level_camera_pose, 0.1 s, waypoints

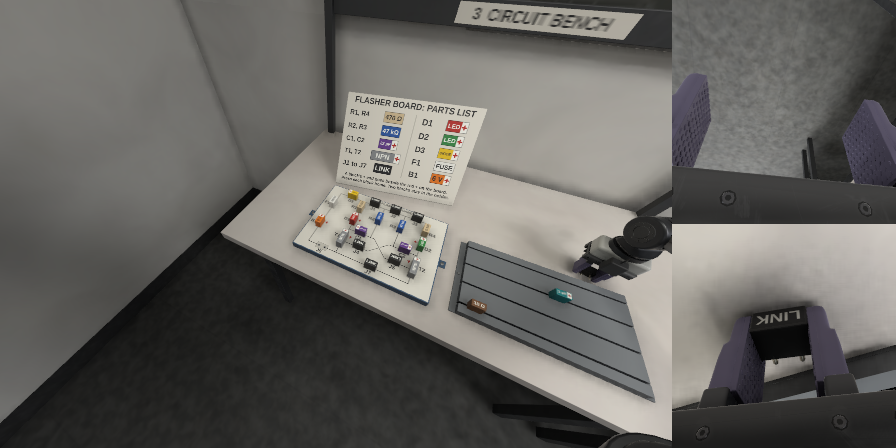R 686 558 277, 0 100 0, 75 0 -67, 32. L -564 290 66, 0 100 0, 43 0 90, 94. Base. Head -25 52. Camera 554, 0 79 62, 100 0 0
R672640319500600500575500433032 L359572266500600500543500590094 B500500500 E500500

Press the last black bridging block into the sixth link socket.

R671630319500600500575500433000 L359572267 E502501
